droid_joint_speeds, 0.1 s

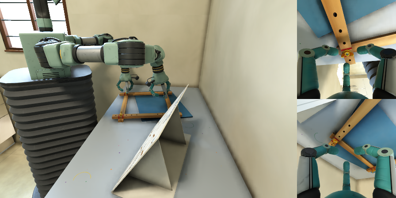R joints 97 46 -104 100 -124 89 127, 560 -270 136, 22 -3 -98, 15 99 0, 42, tips 0 -29 133, 25 14 132, -25 14 133. L joints 93 27 -115 107 -117 79 -38, 456 110 40, 0 0 -100, -11 -99 0, 49, tips 0 36 134, 26 -15 132, -27 -15 132. Torso joints 381. Base. Camera 131 -1026 500, 38 83 -41, 91 -40 1

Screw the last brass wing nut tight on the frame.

[0.22, 0.07, -0.23, 0.40, -0.07, -0.26, -0.36, 0.70, 0.000, 0.000, 0.000, 0.000, 0.000, 0.000, 0.000, 0.000, 0.000, 0.33, 0.14, 0.13, 0.53, -0.20, 0.08, 0.40, 0.66, 0.000, 0.000, 0.000, 0.000, 0.000, 0.000, 0.000, 0.000, 0.000, 0.001, 0.000, 0.000, 0.00]
